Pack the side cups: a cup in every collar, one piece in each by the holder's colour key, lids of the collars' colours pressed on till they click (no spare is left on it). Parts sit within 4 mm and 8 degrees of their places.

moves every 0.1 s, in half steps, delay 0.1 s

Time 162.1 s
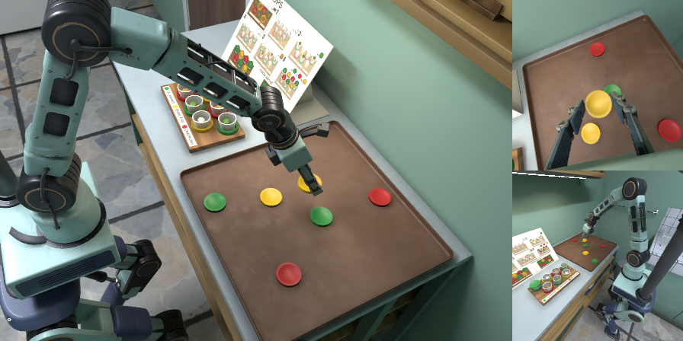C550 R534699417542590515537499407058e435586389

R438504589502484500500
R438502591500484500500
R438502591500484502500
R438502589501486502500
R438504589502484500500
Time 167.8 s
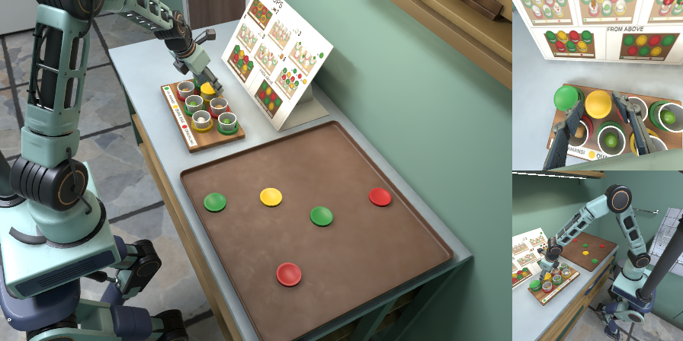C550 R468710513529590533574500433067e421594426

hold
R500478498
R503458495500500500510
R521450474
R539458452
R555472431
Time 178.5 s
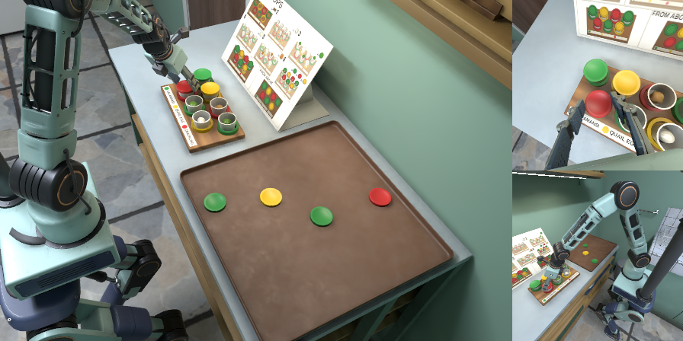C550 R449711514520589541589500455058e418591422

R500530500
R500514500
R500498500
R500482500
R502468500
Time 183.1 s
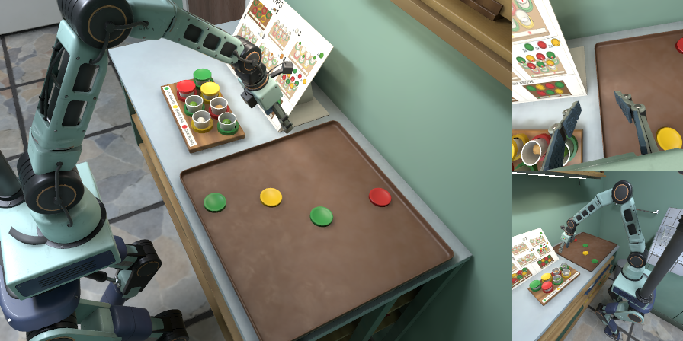C550 R524702464536590525556500417077e440592403

R592504439500520500500
R592504439499520498500
R592504439499520498500
R592504439500520498500
R589506440500518498500
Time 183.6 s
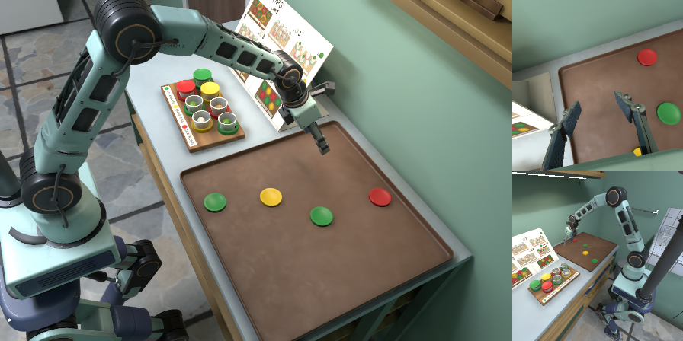C550 R549703447540590517540500408077e452599402

R592506439500518498500
R592504439500518500500
R591504441500516500500
R589504442499514498500
R582504445499512498500
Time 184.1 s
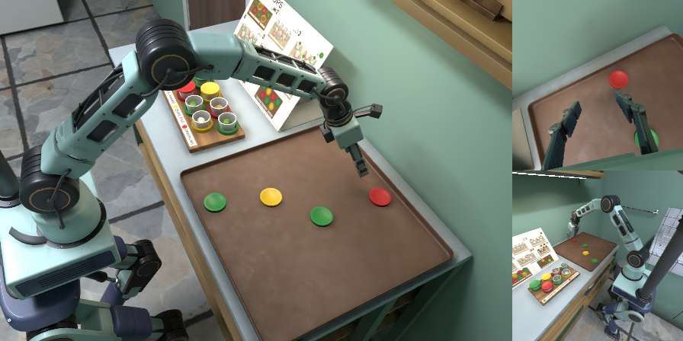C550 R574705431542590511525500403077e467611399

R574504451500508498500
R559504461500504498500
R544502472
R526500486
R512500493
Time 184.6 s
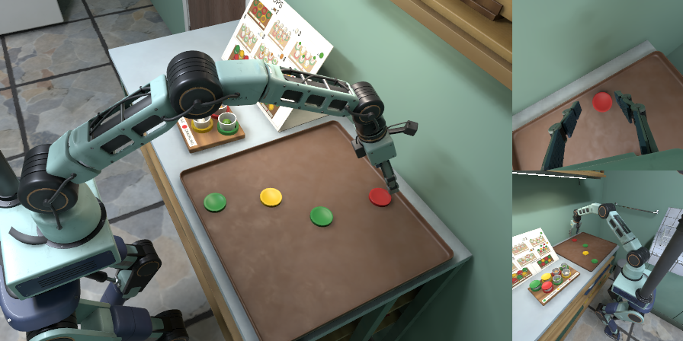C550 R589705421542590509521500402077e476621396

R505500497
hold
hold
hold
hold
R498516500
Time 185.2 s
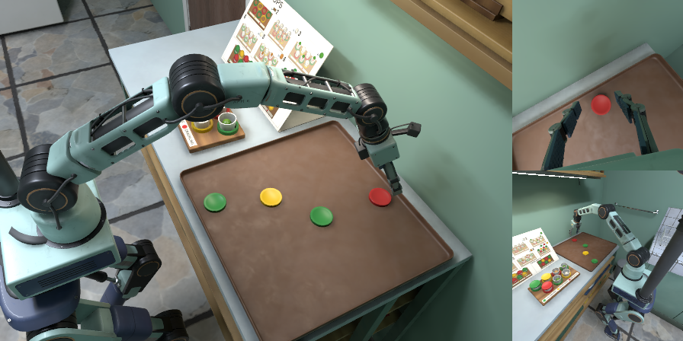C550 R589705421543590509521500402077e476622396

R498536500
R498554500
R500562500
R498558500
R500542498
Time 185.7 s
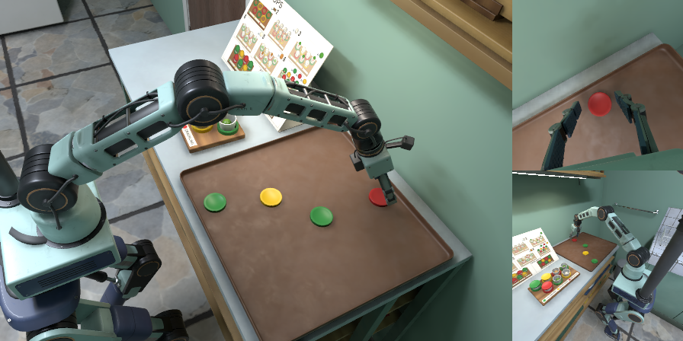C550 R589719421543590509521500402077e479626397

R500524498
R500514500500500500471
R500508500
hold
R498502500
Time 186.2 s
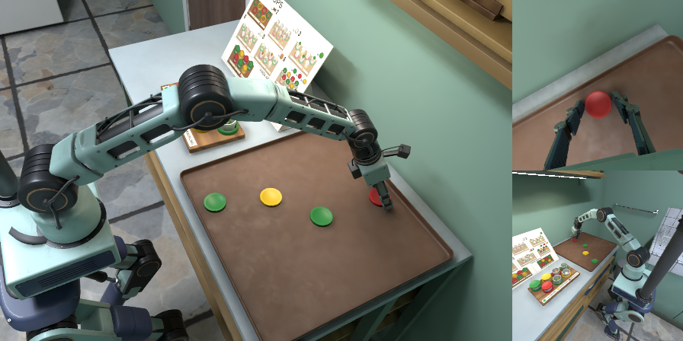C550 R589723421543590509521500402058e480628397

hold
hold
hold
R500480500
R500456502
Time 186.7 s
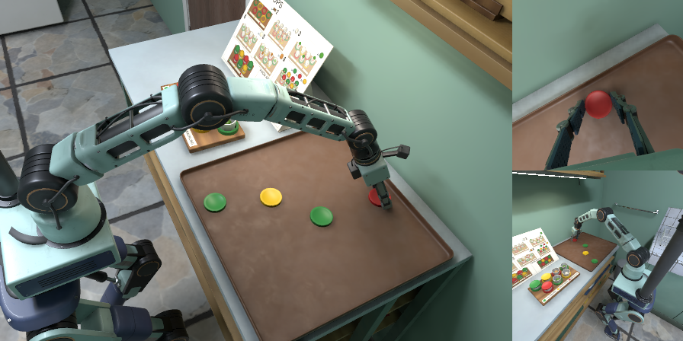C550 R589722421543590509521500402058e479627397

R497430503500496500500
R490420508500492500500
R468418521500488500500
R443430539500484500500
R423454553500482500500
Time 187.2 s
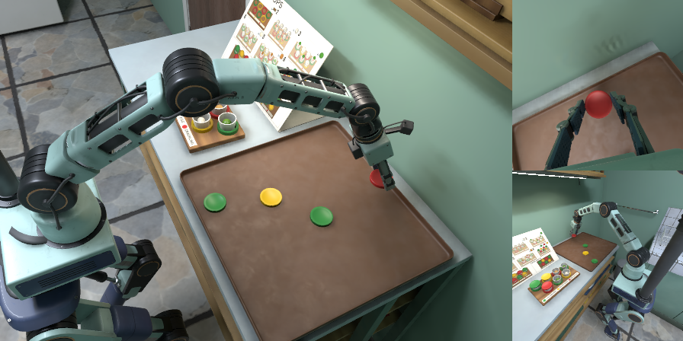C550 R582702425543590513529500404058e471614395

R413478558500480502500
R409496559500478502500
R408502561500478502500
R406504563500476502500
R409504559500476502500
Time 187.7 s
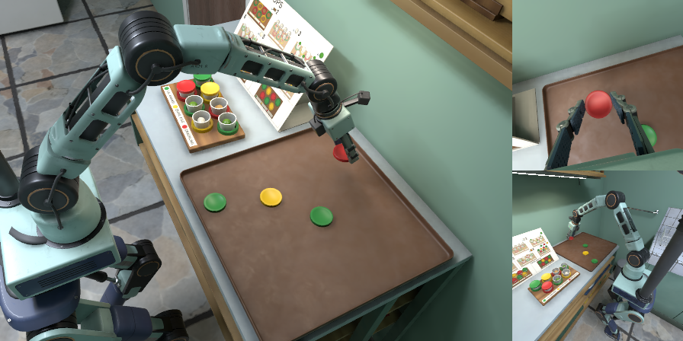C550 R557699442539590521548499412058e457600396

R408502561501476502500
R408502561501476502500
R408504561500476502500
R408504561500474502500
R408504561500474502500
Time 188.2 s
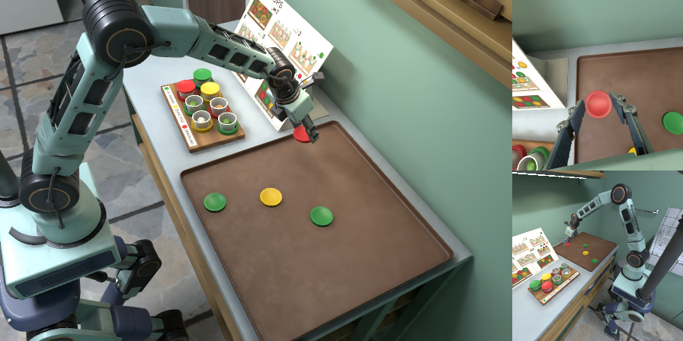C550 R532700459533590529567499426058e446593396

R409502559500476502500
R406502561500478502500
R406502561501478502500
R408504561501478502500
R408504561500478502500
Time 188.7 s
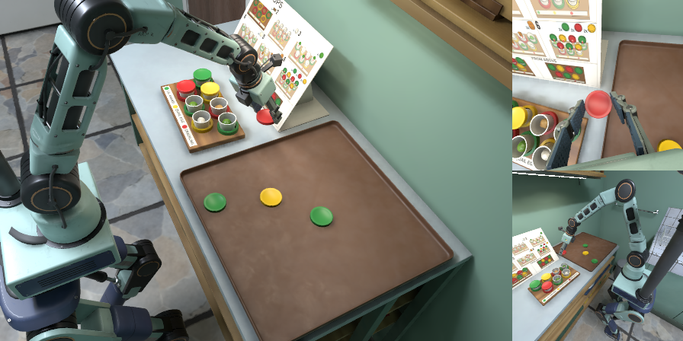C550 R506701475525590536582500442058e438589398

R408504563500478500500
R408502561500480500500
R414504554500484500500
R426502549500488500500
R441502539501494502500
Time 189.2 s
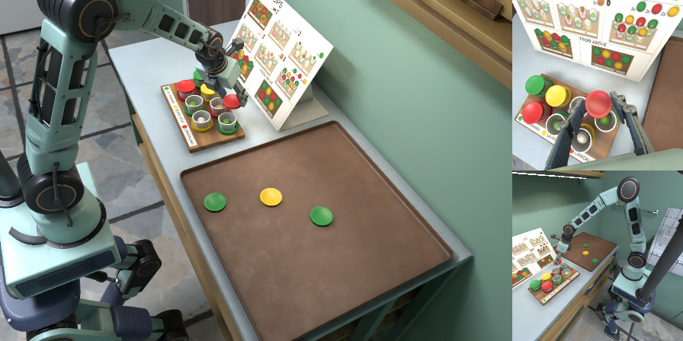C550 R483702491520590539590499456058e431588403

R456502528
R473500518
R487500509
R497500503500498500500
hold
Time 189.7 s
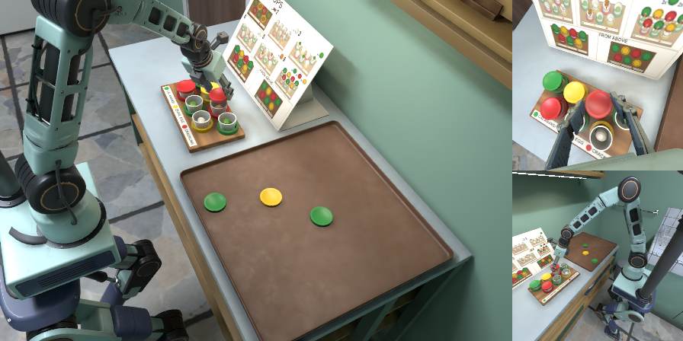C550 R476702495519590540590500457058e429588405

hold
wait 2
R498516501
R498530501
R498532501
R498524500
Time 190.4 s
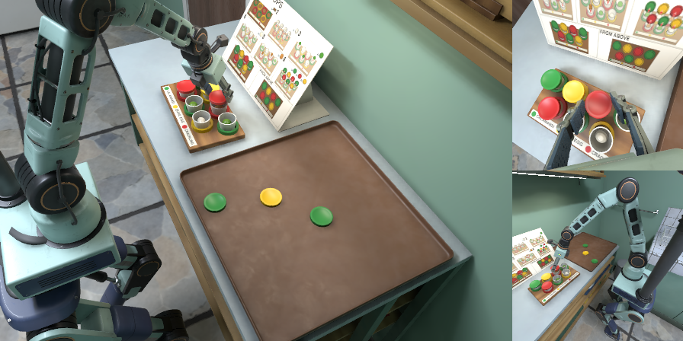C550 R476706496519590540590500457058e431589408

R500522498
R500520500
R500518500
R498518500
R498524500
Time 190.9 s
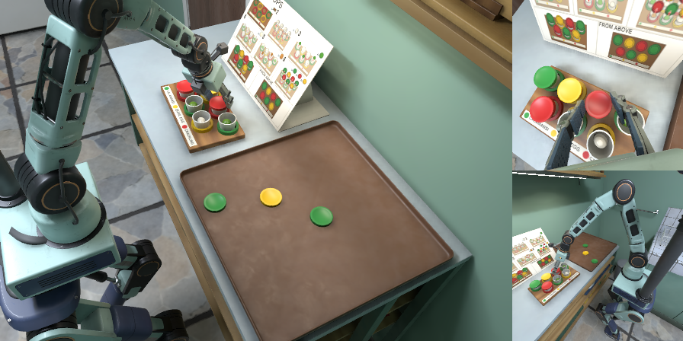C550 R476710496519590540590500457058e432590410

R498530500
R499530498
R498526500
R498512500
R498496500
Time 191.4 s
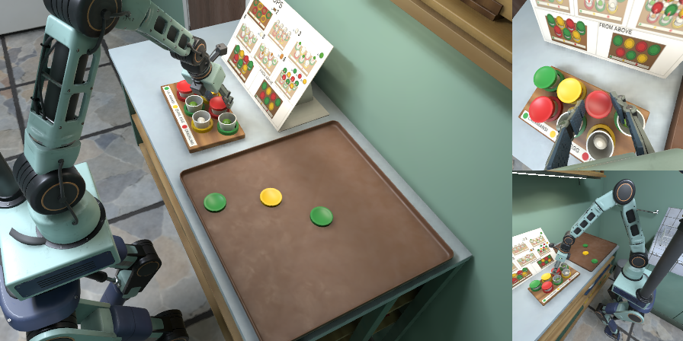C550 R476711496520589541590499457058e432590410

R498480500
R500466500
R500474500
hold
hold
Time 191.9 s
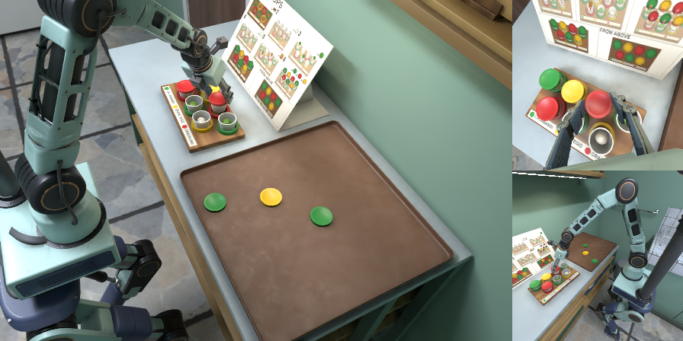C550 R476706496519590540590500457058e431589407

R500500500
hold
hold
R500512500
R498522501
R498522501
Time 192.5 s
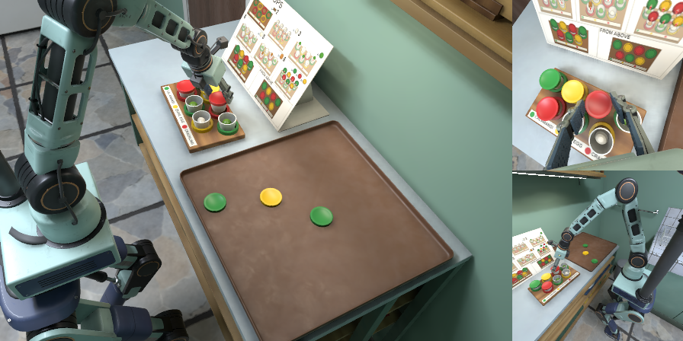C550 R476708496518590540590500457058e432590408

R500514500500500500510
R500510498500500500509
R500506500
hold
hold
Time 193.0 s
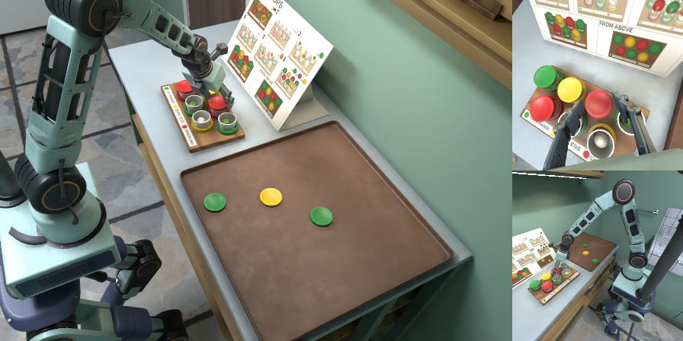C550 R476711496519590540590500457067e432590410

hold
R500482500
R496466501500500500460
R481460503493500502460
R466470506486500507460
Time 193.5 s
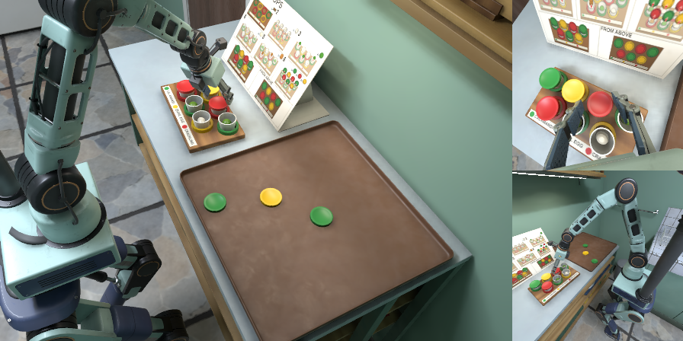C550 R474705496518591538590500457056e429589408

R459482508479500511460
R459496506474500512460e508512527
R459504506472500513471
R460506504470500513500
R462506505472500513500
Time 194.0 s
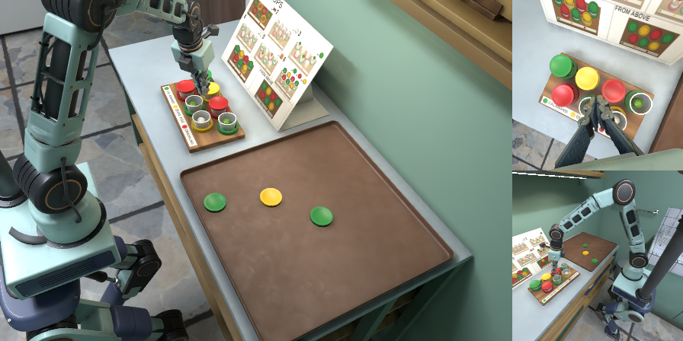C550 R463703497508599515590500457000e430592415

R466508504477500511500
R472512503483500510500
R479514501488500507500
R492514500493500504500
R498510501
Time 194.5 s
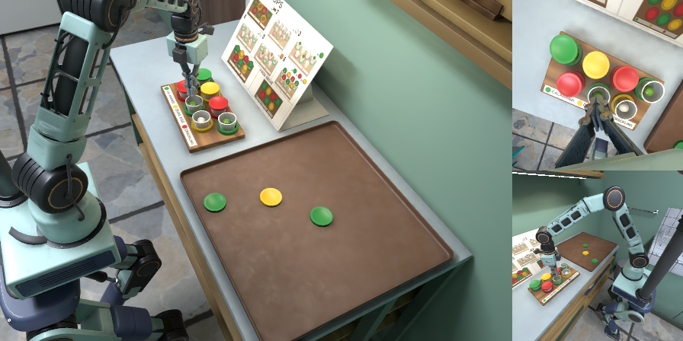C550 R456706498500600500590500457000e433597423

hold
hold
hold
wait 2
R500512498
R501524496
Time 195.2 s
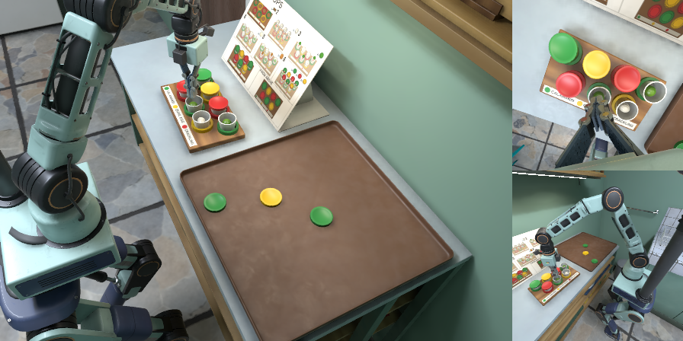C550 R456707498500600500590500457000e433597424

R502528499
R502524500
R500516500
R500510500
hold
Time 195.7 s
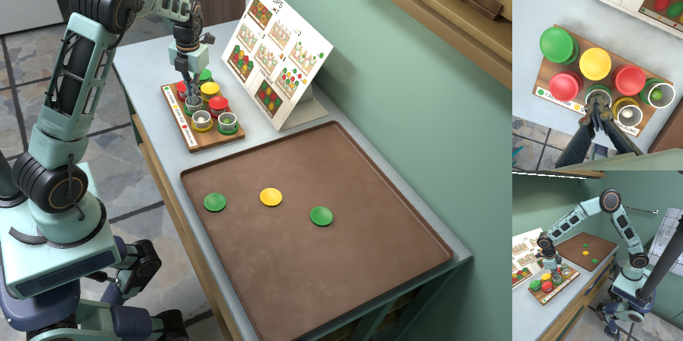C550 R457712498500600500590500457000e435599425

R500504500500502500500
R500502500500516500500
R502502499500532500500
R502502499500538500500
R504502501500538500500
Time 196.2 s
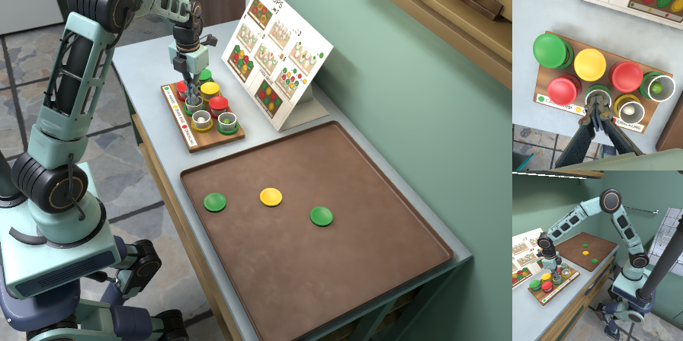C550 R457713498500600500581500441000e433599426

R504502501500538500500
R504504499500540500500
R504502501500540500500
R504502501500538500500
R504502499500538500500
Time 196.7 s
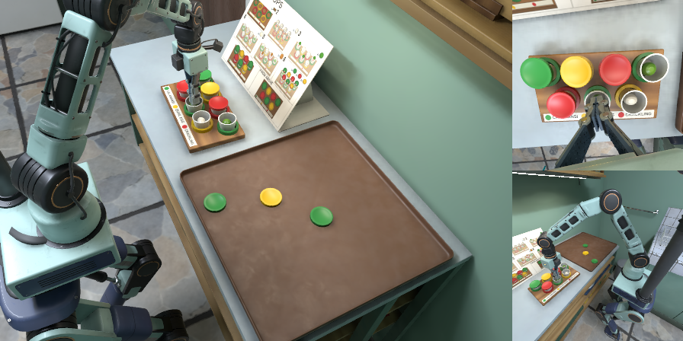C550 R458713498500600500555500416000e431599427

R504504499500540500500
R504504501500540500500
R504502501500536498500
R502504500500522498500
R500502500500508500500
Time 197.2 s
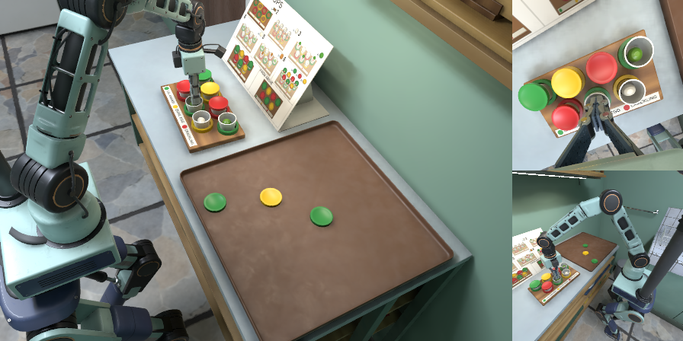C550 R458712498500600500526500403000e429598428

R502498500
R502492500
R500482500
R500472500500500500540
R500468502
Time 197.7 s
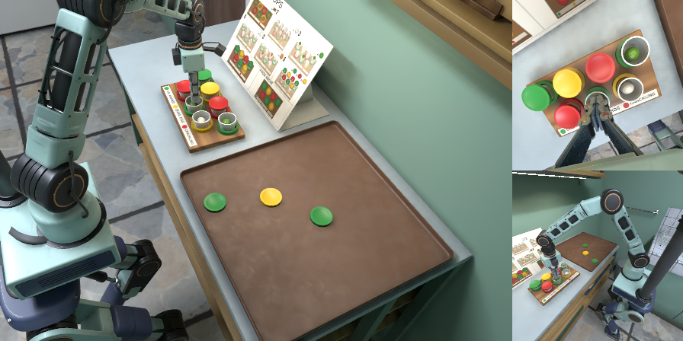C550 R458709498500600500525500403000e429597427

R500468502500500500540
R500478500500500500540
R500490500500500500537
hold
hold
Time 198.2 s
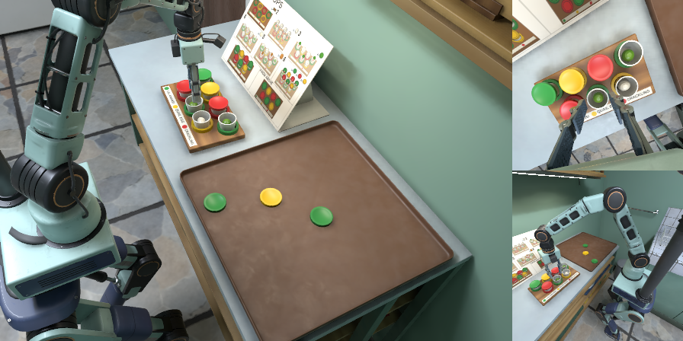C550 R458704498500600500525500403060e428596425

hold
R514500485500500498517
R531500469
R545500454501500496500
R553500445501498494500
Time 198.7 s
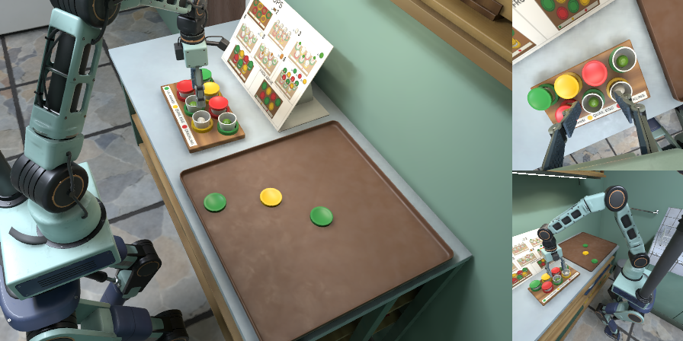C550 R464704492502600501525500403077e428594422

R562500433501498494500
R570500427502500492500
R571500425502500490500
R571500425501498490500
R571500423501498490500
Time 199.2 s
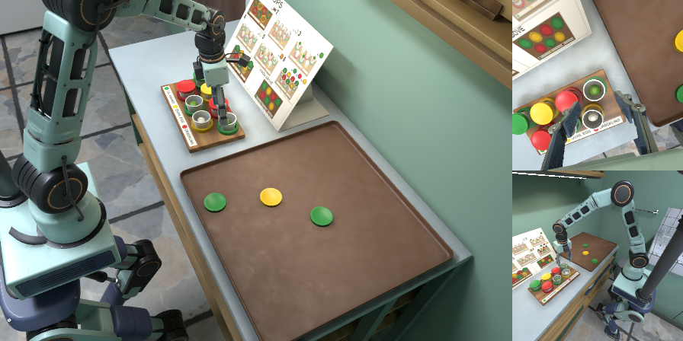C550 R482704473509600503527500404077e429590412

R571502425502498490500
R573502424502498490500
R573500426502498490500
R570500427503498488500
R571500425503500488500
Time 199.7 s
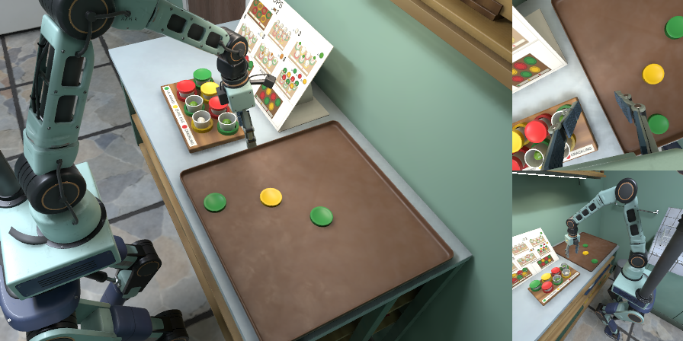C550 R502705452518598507529501404077e431588403

R571502425501500490500
R573500426501498490500
R571500425503498488500
R571502423503498488500
R571502425502498490500
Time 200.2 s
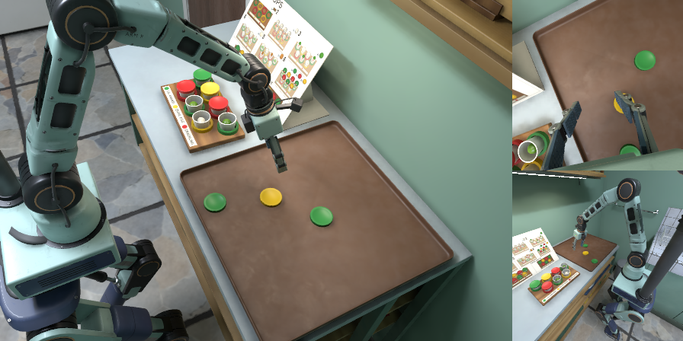C550 R521705432527596509531501405077e436588396

R573500426501500490500
R573500426501500490500
R568502427502498492500
R565502432502500492500
R557500440501500494500
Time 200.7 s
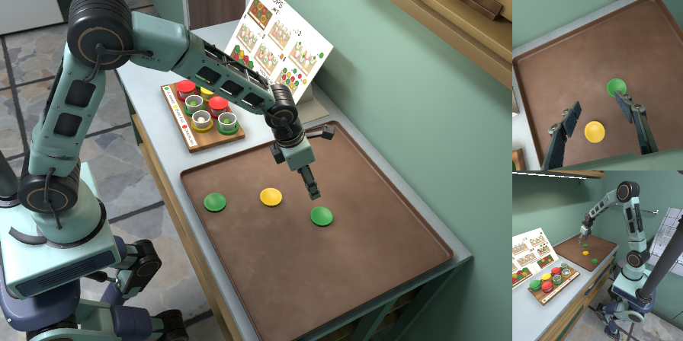C550 R540705412534593512532500405077e445592388

R545500454
R534502463
R520500478
R509500490
hold
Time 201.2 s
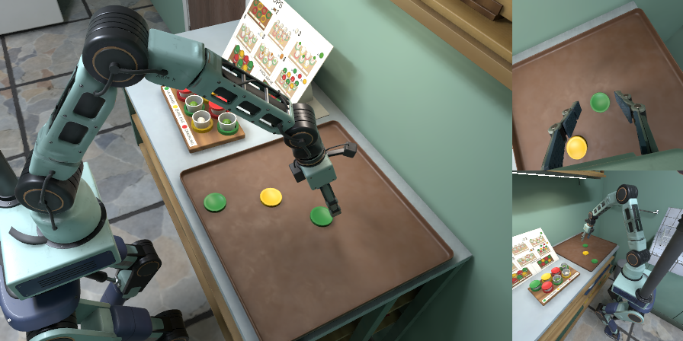C550 R548705403535593512532500405077e450594384

hold
hold
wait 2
R500516502
R499536504
R499554504
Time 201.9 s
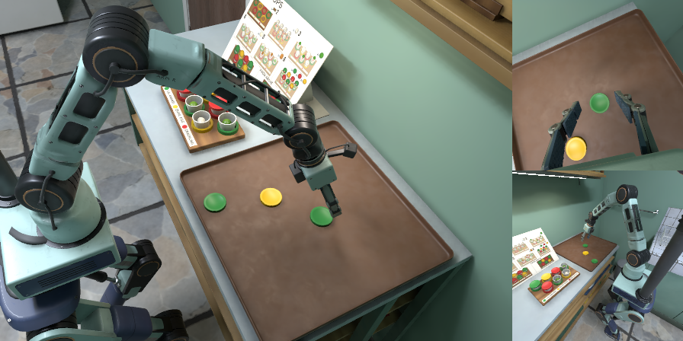C550 R548708404535593512532500405077e452595385

R498562501
R500556502
R500542500
R498528500
R500514500500500498471
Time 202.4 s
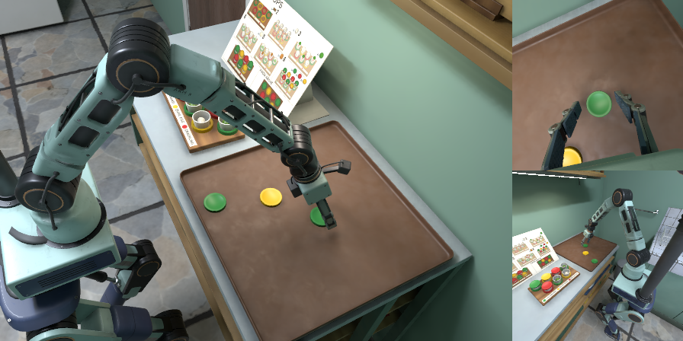C550 R548722404535593512532500405077e458600385

R500506500
R500504500
hold
hold
hold
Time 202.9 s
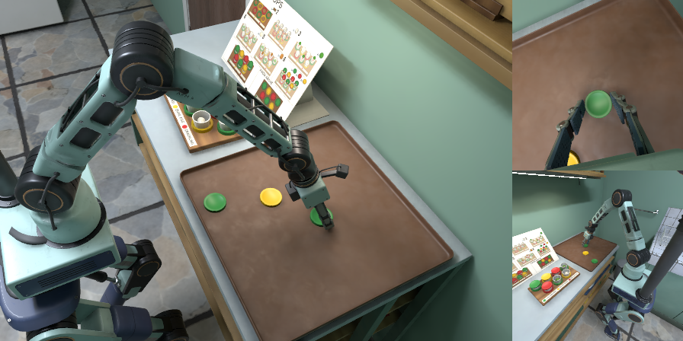C550 R548723404536593512532500405058e459600385

R500480500
R500456502
R497434503500498502500
R494422509500496502500
R477420527500492500500
